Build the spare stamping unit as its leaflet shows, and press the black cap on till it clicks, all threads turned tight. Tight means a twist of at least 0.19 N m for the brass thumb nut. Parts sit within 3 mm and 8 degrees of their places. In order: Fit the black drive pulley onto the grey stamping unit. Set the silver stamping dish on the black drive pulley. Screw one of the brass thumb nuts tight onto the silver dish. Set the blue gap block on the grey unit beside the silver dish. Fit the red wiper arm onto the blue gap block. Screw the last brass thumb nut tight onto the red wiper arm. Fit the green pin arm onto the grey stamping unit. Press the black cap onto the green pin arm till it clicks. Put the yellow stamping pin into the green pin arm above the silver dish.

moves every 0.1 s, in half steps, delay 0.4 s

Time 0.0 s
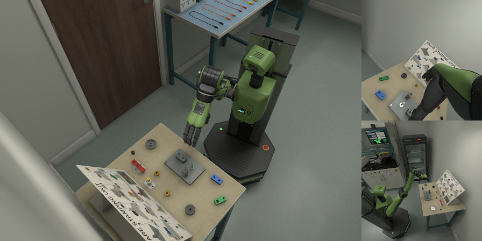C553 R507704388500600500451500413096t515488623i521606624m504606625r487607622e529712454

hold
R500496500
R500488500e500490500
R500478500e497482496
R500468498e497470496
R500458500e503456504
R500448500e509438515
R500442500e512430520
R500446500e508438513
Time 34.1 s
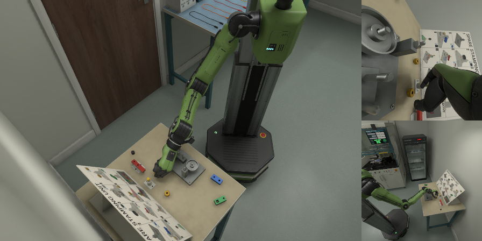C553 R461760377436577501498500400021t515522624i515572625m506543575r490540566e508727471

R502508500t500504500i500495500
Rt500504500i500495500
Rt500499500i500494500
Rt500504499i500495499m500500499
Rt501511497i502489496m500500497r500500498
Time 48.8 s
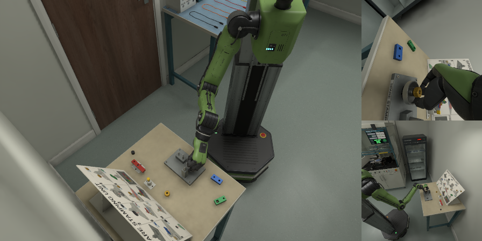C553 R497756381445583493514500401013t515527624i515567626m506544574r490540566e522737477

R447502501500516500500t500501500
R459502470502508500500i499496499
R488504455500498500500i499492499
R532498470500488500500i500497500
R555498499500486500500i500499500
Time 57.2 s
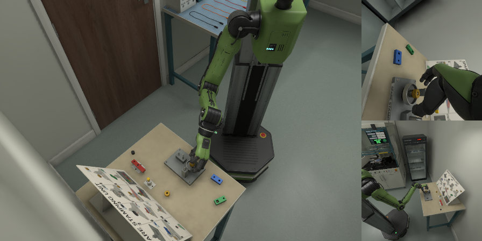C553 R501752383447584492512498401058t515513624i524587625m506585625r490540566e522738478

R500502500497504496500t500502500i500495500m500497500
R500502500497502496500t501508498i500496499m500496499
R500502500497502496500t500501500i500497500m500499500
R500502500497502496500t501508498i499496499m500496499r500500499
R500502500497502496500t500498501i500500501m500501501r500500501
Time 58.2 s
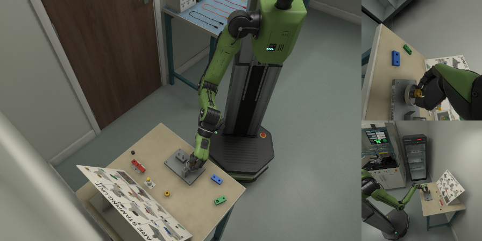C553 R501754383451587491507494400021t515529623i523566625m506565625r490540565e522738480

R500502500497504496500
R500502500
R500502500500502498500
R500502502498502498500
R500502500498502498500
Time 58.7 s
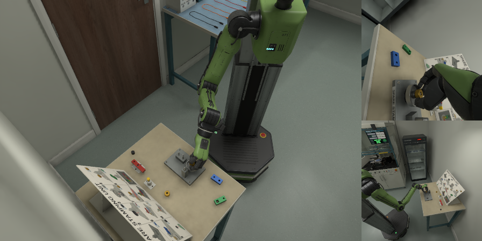C553 R501754383453588490505491400026t515526624i524567625m506567625r490540566e522738480

R500502500498502498500
R500502500498502498500
R500504500498502498500
R500502500500502498500
R500502500500502498500
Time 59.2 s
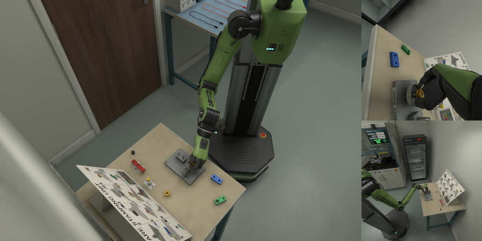C553 R501755383454588490502490401026t515526624i524567625m506567625r490540566e522738481

hold
hold
Rt500504500i500498500m500496500
Rt500505500i500496500m500495500
Rt500505500m500495500
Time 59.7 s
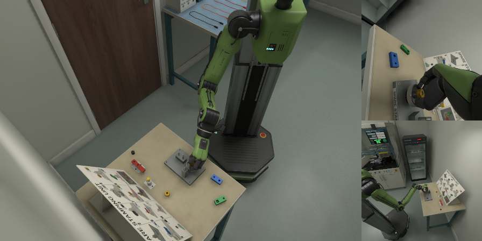C553 R501756383456589490500488401026t515526624i524567625m506567625r490540566e521738481

Rt500500499i500496501m500494500
Ri500496500m500499499
Ri500495500m500500499
Rt500506499i500497499m500495498
Rt502520495i499491497m500488496r500500497
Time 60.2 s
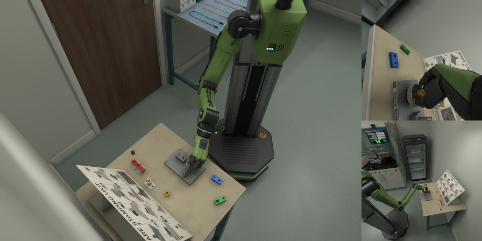C553 R501756383456589490500488401020t515529625i524563625m506564626r490540566e521738481

Rt503529490i498487495m499484494
Rr500500497
Ri497487495m499485493r500500497
Rt504530488i497485495m500483492r500500497
Rt505534485i497484493m500481490r500500497
Rt506537482i497482492m499479489r500500497
R500500502500502498500
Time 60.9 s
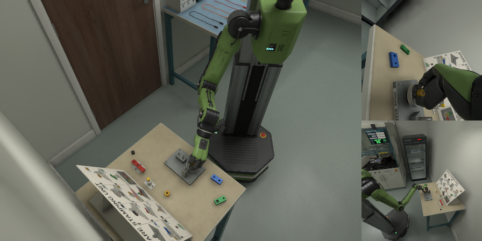C553 R501756383456589490500488401015t514530624i524560625m505562626r490540563e521738481

R500500500499508492500i496483493r500501497
R500500500500516486500
R500498500499522482500
R498498498499524480500t508537482r500501499
R498498498497524480500
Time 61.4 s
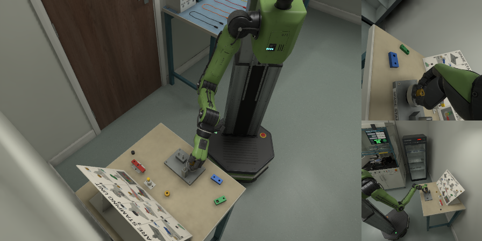C553 R501756383456589490500488401015t515531624i525559625m508562626r490540559e521738481

R496498501495524483500
R496500501495524483500t508534484i497486494m497480490r500501499
R496500501495524481500t509537482i496485494m496478489
R496500501495526481500
R496500501493526483500m493477488
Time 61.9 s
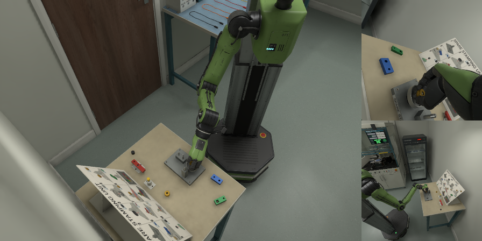C553 R501756383470595495478488403014t513531624i524558625m508562626r490542557e521737478

R494498503491524483500t512537482i497484493
R494500503491524483500
R494500503491524483500
R496500503489524484500t515538481m493476487
R497500505487524484500
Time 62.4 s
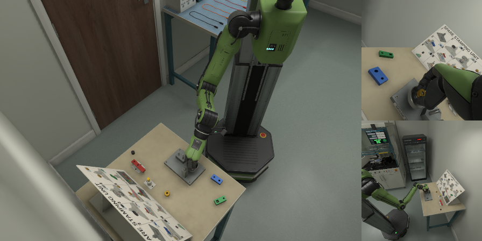C553 R501756383483598495458488410014t511531624i523558625m511562626r490543556e520736477

R495500505487524484500
R495500505487522486500
R497500505487518486500t516537481m496476488
R496500503492512491500
hold
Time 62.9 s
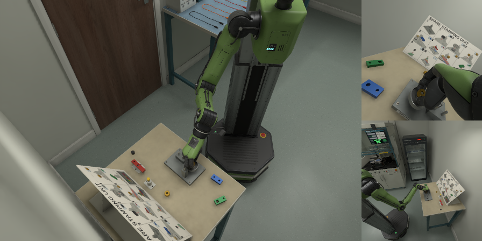C553 R501756383497599486437488423014t511531624i523558625m509563626r490543556e519736478

hold
Rt516536481i497482492m499478488
hold
hold
R496498499498502500500m500479490
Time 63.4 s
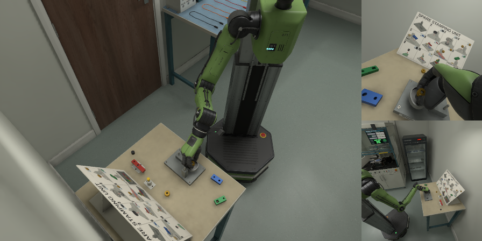C553 R500756383503598480428488431014t512532623i524560625m506562626r490543556e518736480

hold
Ri495481491m502483492
Ri494479491m505489495
R497496496
Rt508521493i496488496m501493497
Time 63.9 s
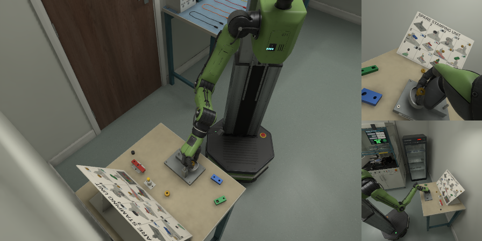C553 R500756384503598480428488431011t514533623i526560625m501558624r490543556e518736481

Rt500502499i501497499m498497499
Rt499499499i502499499m498500499
Rt499498499i501501499m497502499
Rt500498500i500503500m498503500
Rt501497500i500506500m499506500r500499502
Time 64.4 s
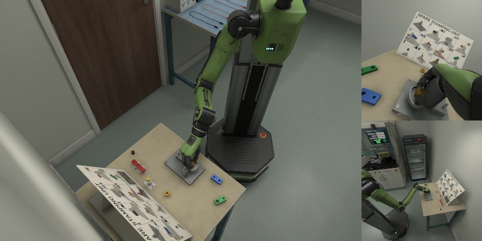C553 R500756384503598480428488431013t516532623i524562626m505559625r490543556e517736481

Rt502497501i499505500m502506501r500499505
Ri498503500m503505501r500498508
Rt501499501m504503501r500498506
R500500500i499500500r500499505
Rt500501500m503503500
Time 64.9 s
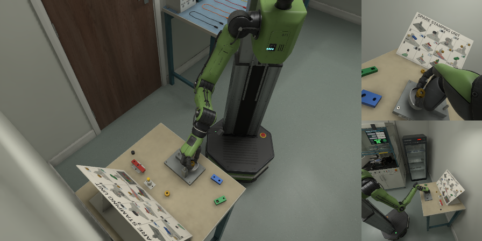C553 R500756383503598479428488432022t514527623i526566625m501563624r490542557e517736481

Rm503503500r500500502
R503500495505494503500m502504501
R505500495513480514500m502505501
R507500493520468523500m502505502
R507502493523458529500m502506502
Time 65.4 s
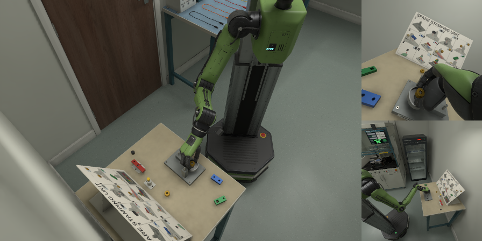C553 R500755384503598479428488432025t515526624i524568625m505565624r490540565e517736481

R507504493522454533500m501506502
R507504495518450535500
R508504497516450536500m500506501
R508504499512450536500m500506501
R508504501508456535500
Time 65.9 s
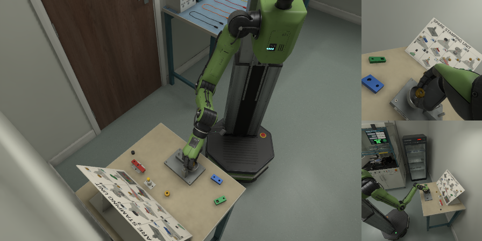C553 R500755383492599490444487418025t515526624i524568625m507565625r490540566e519736478

R507504503505464530500m499502500
R504502501502474522500t500504500i500495500m499494499
hold
R502502500i500495500m499494499
Rt500498500i500495500m500495500
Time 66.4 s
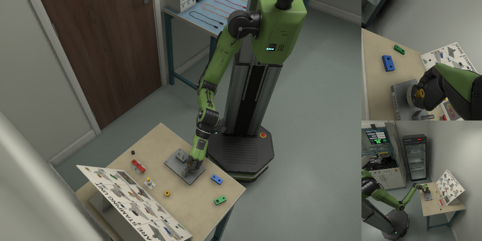C553 R501756383462592492491488401028t515526624i524568625m508571626r490540566e521737480

Ri500495500m500495500
Ri499499500
Rt501513497i498494498m500495498r500500499
Rt502528491i497487495m499489495r500500497
Rt504538483i497481492m499483491
Rr500500497
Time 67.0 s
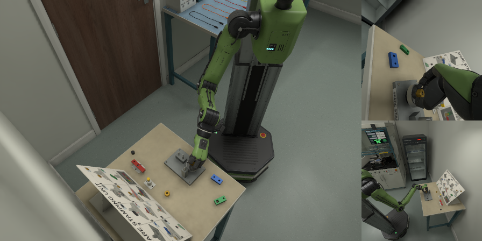C553 R501756383456589489500488401020t515527624i524561626m507563626r490540566e521738482

Rt504536483i497479491m499481490r500500497
Rt504535484i496479491
Rr500500497
hold
Rr500501497
hold
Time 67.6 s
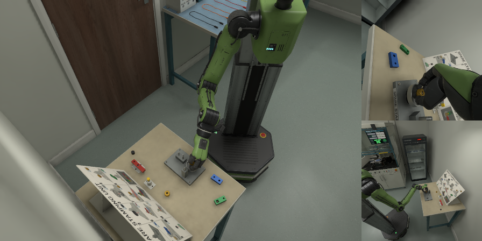C553 R501756383456589489499488401015t515532624i525560625m507562625r490540562e521738482

R500500500500504498500
R498500498500512490500r500501499
R498500498499518484500
R498498498497522482500
R496498499497522482500t506536483m499482491r500501499
R496498499497524482500
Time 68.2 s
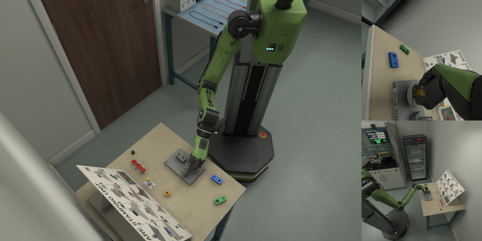C553 R501756383457590490498488401015t515531624i524560625m506562625r490541557e521738481

R496498499495524483500
R496498499495524481500
R494498501495524483500t511536483i496482492
R494498501493524483500
R494498501491524483500
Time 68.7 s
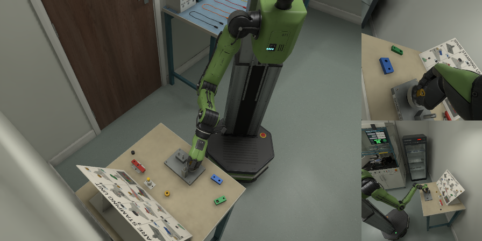C553 R501756383470595495478488403014t512531624i524558625m507562625r490543556e521737478

R494498501491524483500t514537482
R494498501491524483500
R494498501489524484500t516537482m498480490
R494498503489526484500
R492498503487524484500t519537482
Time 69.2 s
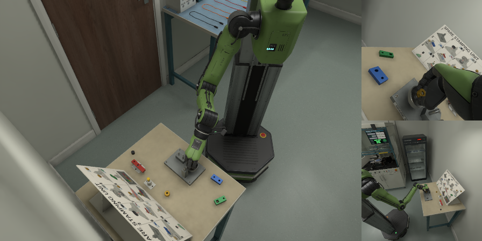C553 R501756383484599494456488411013t509531623i524557625m507562625r490543556e520736477

R494500503487524484500
R495500505487522486500t522537481m494479489
R494500503490516489500
R492500503493508495500t517537481m493477488
hold
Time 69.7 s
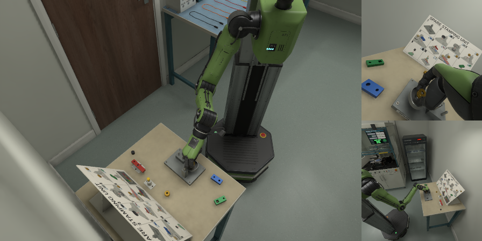C553 R501756383496599488439488422013t506532623i524557625m511563625r490543556e519736478

Rt493518491i497485493m495483492
hold
Ri498483493m495485492
Rt493513494i499485494m495487493r500500501
Rt493498501i501495498m497495497r500499504
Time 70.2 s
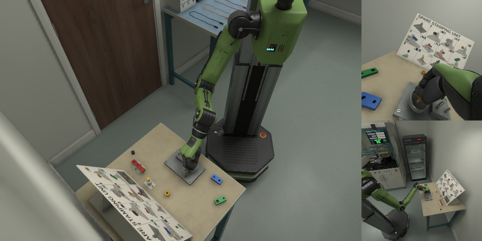C553 R500755382503598478428487431000t528550617i523553624m510558624r490543556e517736480

R503504516504502499500t490481506i505508501m500507501r500500507
Rt490475506i502513501m500511501r500498508
Rt488471507i502514501m500511501r500498506
Rt486467508i501508501m500512502
R500510510t484465507m500511502
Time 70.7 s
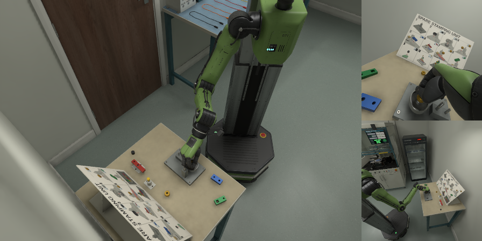C553 R500755381502598478428486432000t528551618i522554624m506557624r490543557e517736480

Rt482472503m500507501r500500501
Rt495498500i500499500
R503504493t502510500
R505502493500498500500t505513500m501507502
Rt504511499
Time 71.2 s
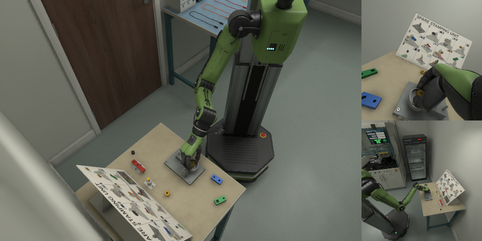C553 R500755383503598479427487432030t517522625i524568626m506567625r490540565e517736481

Rt503508499
Rt503508499
Rm502505502
Rt502509499
Rt502509498
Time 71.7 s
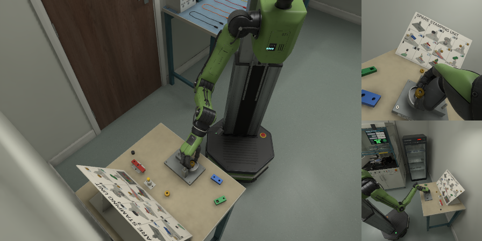C553 R500755384503598479427488433030t514522625i524567626m505568625r490540566e517736481

Rt501510498m502504501
R501502492
Rt501511497
Rm501504500
Rt501512497
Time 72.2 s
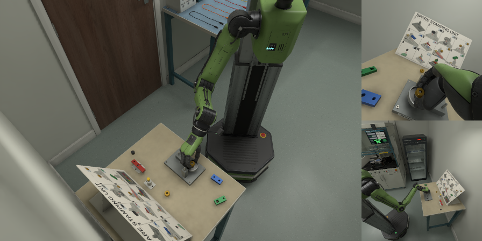C553 R500755384503598479427488433029t515523625i524567626m506568626r490540566e517736481

R499494492502498502500
R497478492509498503500t501513497m501504501
R498460490519494507500
R501452492530484511500t500503500m500500501
R503454493533478513500t499496501m499497499
R504464497526480510500t499492502
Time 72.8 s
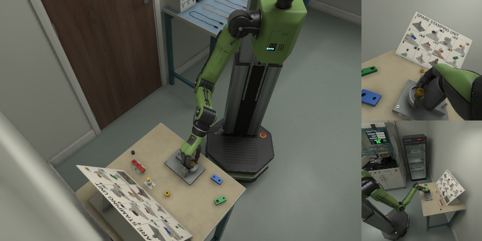C553 R500755384503598480427488432029t515523625i524567626m507568625r490540566e517736481

R502480500515486506500m499497499
R500492500507492503500
hold
hold
Rt500499500
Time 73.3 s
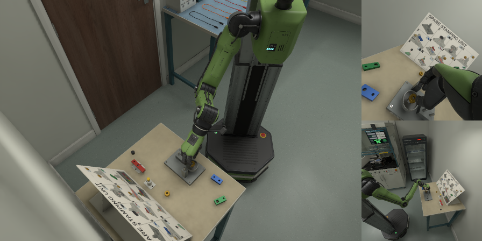C553 R500745383496600501437499423023t516530623i524567626m507569625r490540566e518731467

hold
hold
R502500500
hold
R502500500
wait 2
Rt500499500i500502500
Rt500491502i499511502m499493496
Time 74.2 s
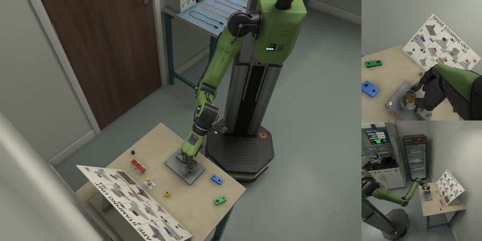C553 R500744383495600504439500421026t515526624i524567626m506567625r490540566e518730466

Rt500477502i497525502m499481478
Rt500468500i495531499m499479462
Rt500471497i493527496m499487459
Rm500495475
Rt500492498m501498490
Ri498502499m501499494
Ri499500500
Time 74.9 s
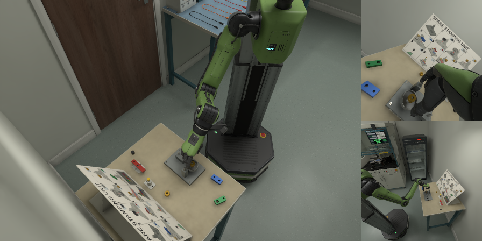C553 R500744383495600504439500421055t515500626i521595627m505546595r490540566e518730466

Ri499497501
R508502499500502498500t500508501i500486502
R515504495497502494500t500511501i500489501
R523504490495502493500t500513501i500488500
R524504488495502493500t500512500i500489500
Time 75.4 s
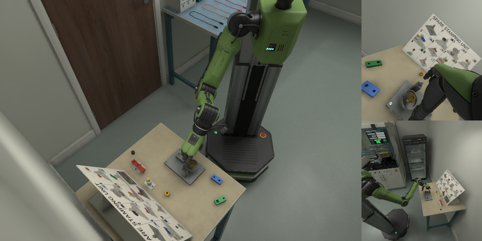C553 R500744383495600504439500421072t515488623i515606624m506544575r490540566e518730466

R526508487492502491500t500512500i500487500
R532514486492502491500t500512500i500487500
R536518486492502489500t500512500i500488500
R540518483490502489500t500511500i500495500
R542522483490502488500t500509500i500495500
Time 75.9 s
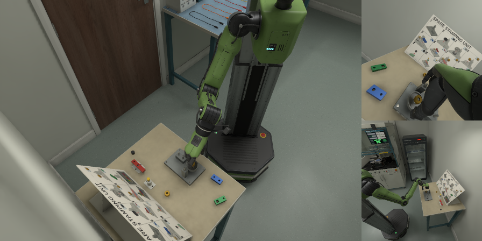C553 R504745381500600501438500422046t515504624i515587625m506544574r490540566e521731465

R540524483490500489500t500503499i500494499r500500499
R538526483492500489500t501514497i502480496m500500497r500500497
R536526484492500489500t500503500i500496500m500499500r500500499
R534526484492502489500t501515497i501488497m500500498r500500499
R530526487492500491500t500494502i499511502m500500502r500500502
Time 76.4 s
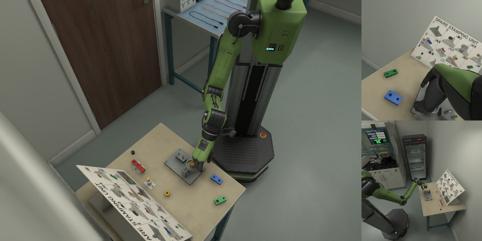C553 R514750376510599492437500423023t515520624i515574625m506544574r490540566e527734466

R525522490493500493500i499509501
R519516493495500495500
R515514493497500494500
R513514494497500496500
R510510496497500496500
